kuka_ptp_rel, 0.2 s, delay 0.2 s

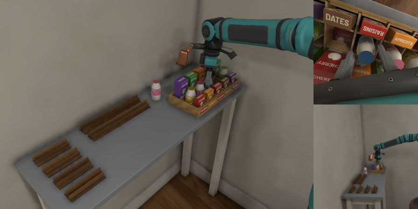R joints 0 4 101 0 74 -48, 693 -1 84, 0 0 -100, -74 67 0, 50. Camera -95 701 685, 71 -40 -58, -49 -87 0

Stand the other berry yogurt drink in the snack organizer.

PTP_REL {A1 -3.01, A2 1.48, A3 -3.16, A4 0.04, A5 1.65, A6 -4.15}
